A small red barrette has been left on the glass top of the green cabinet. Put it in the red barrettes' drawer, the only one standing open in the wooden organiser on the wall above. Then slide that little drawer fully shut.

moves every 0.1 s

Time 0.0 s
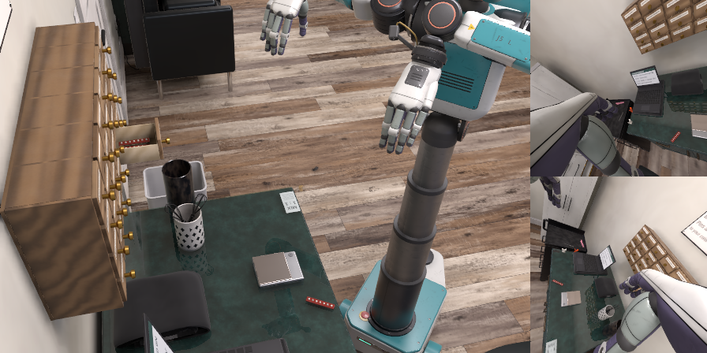C541 R519649540500600500446500416093t515490622i521603619m504605623r487605619l472601598e520634636 L569658465500600500554500584093t515510622i521397619m504395623r487394619l472399598e656622449

hold
Rm500499500
Ri498500500m500485501r500493502l500498501
Ri496500500m500461494r500464501l501481507
Ri495500500m501443477r501442485l504457503
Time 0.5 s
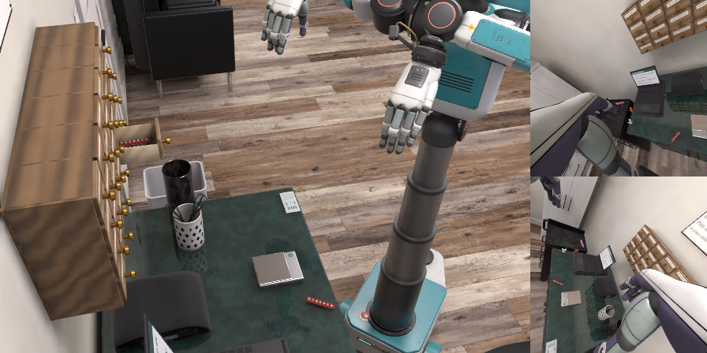C541 R519649540500600500446500416091t515490622i519603619m504587623r487593622l472596601e520634635 L569658465500600500554500584093t515510622i521397619m504395623r487394619l472399598e656622449

Rm502450466r503440464l509440482
Rm502471471r504463462l509452467
Rm501489484r503485473
Rm501497494r501496488l502495487
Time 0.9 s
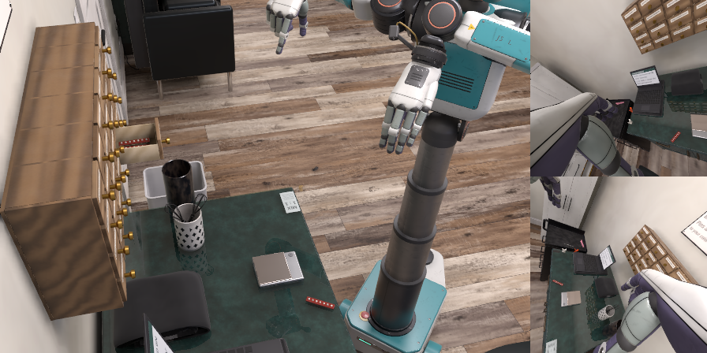C541 R519649540500600500446500416066t515490622i516603619m506537589r491533584l480534577e520634636 L569658465500600500554500584093t515510622i521397619m504395623r487394619l472399598e656622449

Rr500498494l502499494
R502508495500498500500t500504500i499497501r500499497
R504520487500496500500t500508500i499494502l501499498
R505531479500494500500t500510500i500491503
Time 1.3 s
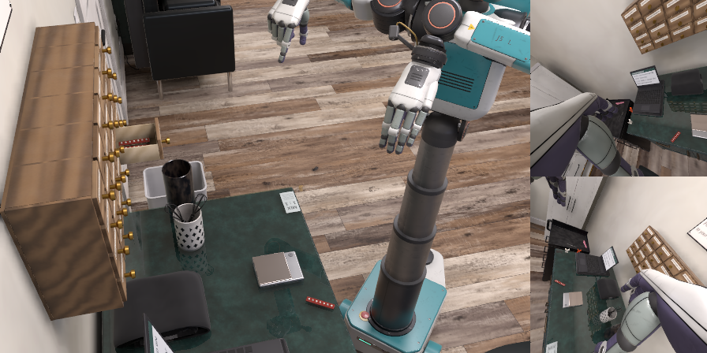C541 R520654536500600500450500413057t515496622i515599620m507537587r491531579l481532571e519635634 L569658466500600500554500584093t515510622i521397619m504395623r487394619l472399598e656623449

R506539474500492500500t500511500i500490503
R506543472500492500500t500511500i500490502
R507544471500492500500t500511500i500490502 L501499501
R508544470499491500500t500510500i500489501
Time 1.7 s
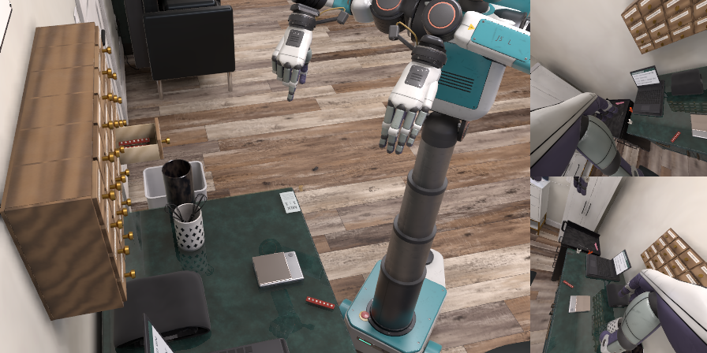C541 R523674523500600500462501408038t515509622i515586623m507537587r491531579l481532571e512643625 L569658466500600500554500584093t515510622i521397619m504395623r487394619l472399598e656622449

R508545470499491500500t500507500i500489501
R507545470500491501500t500505500i500489500
R507545470500492501500t500504500i500491500
R508544470500493502500t500505500
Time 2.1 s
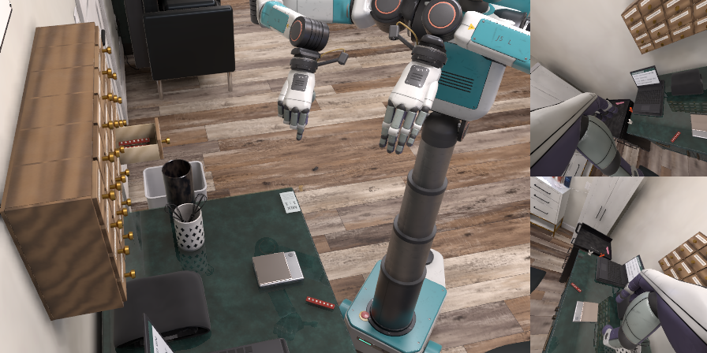C541 R526694510500600501474501403024t515516622i515573623m507537587r491531579l481532571e506659612 L569658466500600500554500584093t515510622i521397619m504395623r487394619l472399598e656622449

R508544470500494503500t500507500
R508544470501495504500t500501499i500494499m500500499r500500499l501500500
R508545470502496505500t501514496i502481496m500499496r500499496l501500497
R508544470502498507500t500498500i500501500m499500500r500500499l501500500e506536464
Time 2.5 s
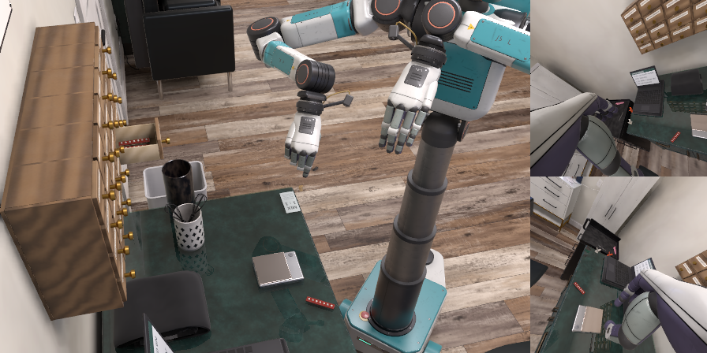C541 R530714497493600503481502402008t516525620i516561621m507536585r491531577l482532569e506677597 L569658466500600500554500584093t515510622i521397619m504395623r487394619l472399598e655622449

R509544469502500509500t500500501i499507501m500500501 L500500500
R509544467502501510500t500502500i500504501m500500501 L500500499
R510544467502502511500t501518496i502485497m500498496r500499497l501500498
R510543468503504513500t500501500i500503500m500500501r500500501l500500501
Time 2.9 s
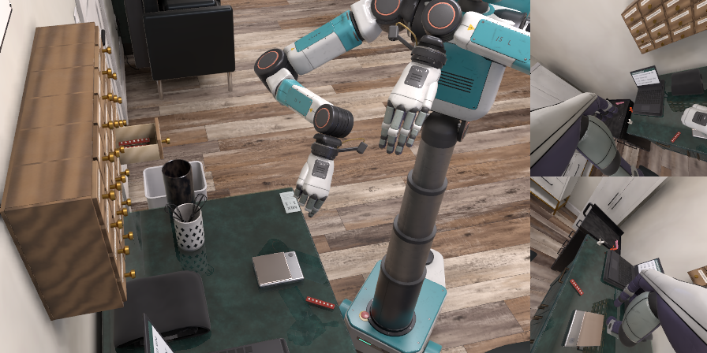C541 R533734482478597507479502402000t516532620i517560621m506535585r491531577l482532569e512693580 L569658465500600500554500584093t515510622i521397619m504395623r487394619l472399598e656623448

R509543469503505514500i499508501m500501501r500500501 L501499501
R509544468503505514500t499491502m500501502
R508545468503505514500e529522459
R508543469503505514500e530518460
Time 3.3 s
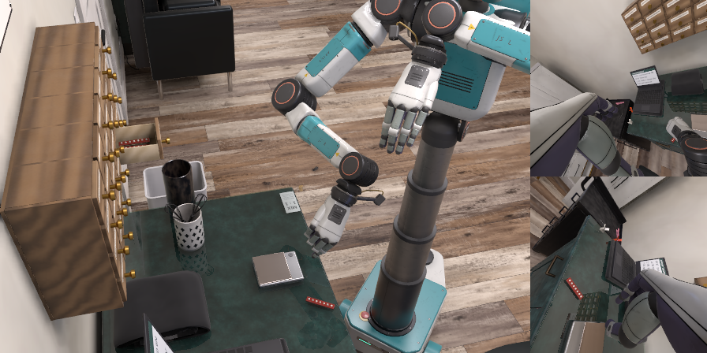C541 R536751470461591514472502404015t515524622i515571623m506536587r491531579l481532571e524705561 L569658465500600500554500584093t515510622i521397619m504395623r487394619l472399598e656622448

R507541470502505513500e533516461
R506539473502504511500e533513466
R505535479501503509500e529509472
R503529486501502505500
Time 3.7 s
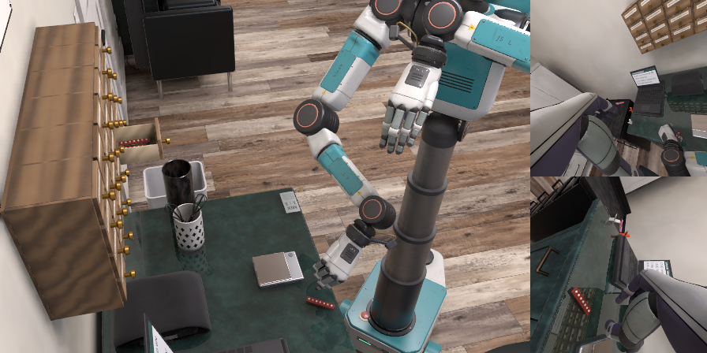C541 R540770457447582520466501406015t515524622i515571623m506536587r491531579l481532571e539711546 L569658465500600500554500584093t515510622i521397619m504395623r487394619l472399598e656622449

R501524491500501502500
R499517496
R500507500
hold
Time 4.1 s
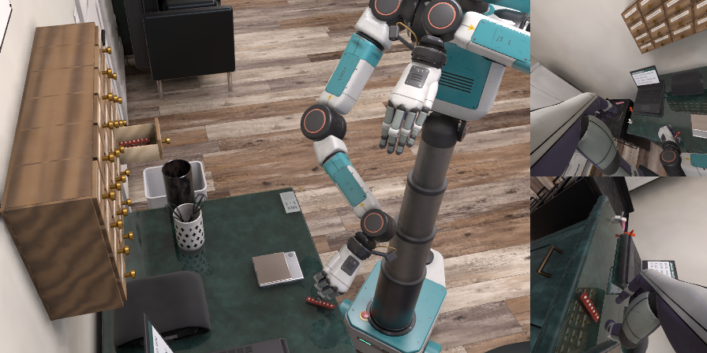C541 R540776456446582520465500406015t515524622i515571623m506536587r491531579l481532571e544712543 L569658465500600500554500584093t515510622i521397619m504395623r487394619l472399598e656622449

hold
R499500499 L499500499
R498500499 L498500498
R498499499
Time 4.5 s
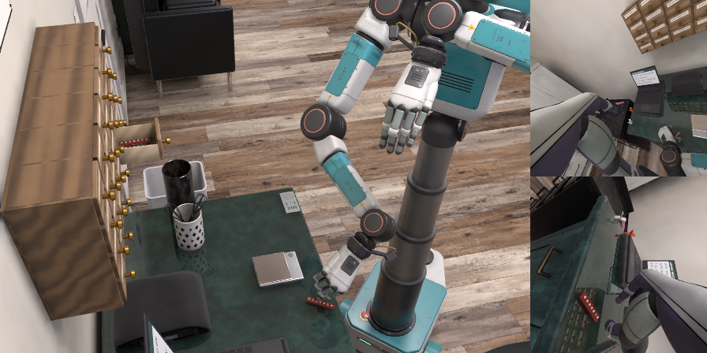C541 R540776456446582520465500406015t515524622i515571623m506536587r491531579l481532571e543712543 L569658465500600500554500584093t515510622i521397619m504395623r487394619l472399598e656623449

R498499500
hold
hold
R501501500 L500500500
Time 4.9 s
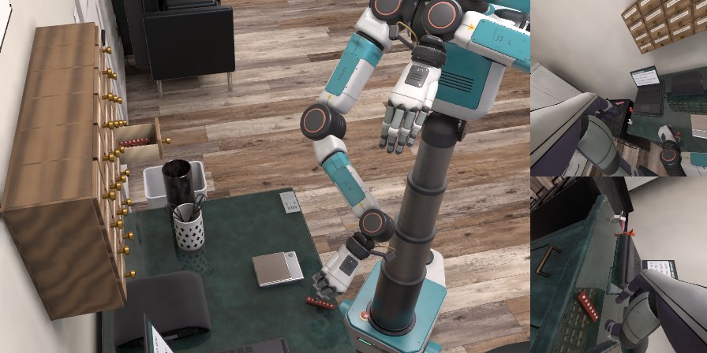C541 R539776455446582520465500406015t515524622i515571623m506536587r491531579l481532571e543712543 L569658465500600500554500584093t515510622i521397619m504395623r487394619l472399598e656623449

R501511501
R501521501
R501524500
R500521500t500502501i500497500
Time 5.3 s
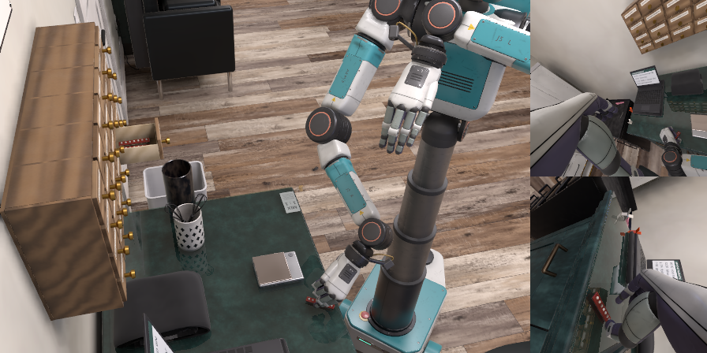C541 R539783456446582520465500406015t515524622i515571623m506536587r491531579l481532571e547714542 L569658465500600500554500584093t515510622i521397619m504395623r487394619l472399598e656623449

R500517501t500505500i500493499
R500512501t500505500
R500506500t500505500i500495500
R501502500t501504500i500499500
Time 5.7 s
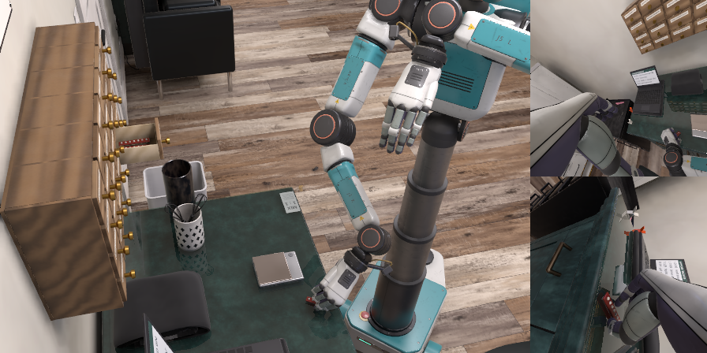C541 R539789456446582520465500406008t513528622i515564622m506536587r491531579l481532571e550715541 L569658466500600500554500584093t515510622i521397619m504395623r487394619l472399598e656623449

Rt502505500
Rt502505500i500498500
Rt503506500i501496499
Rt503506500i501495499
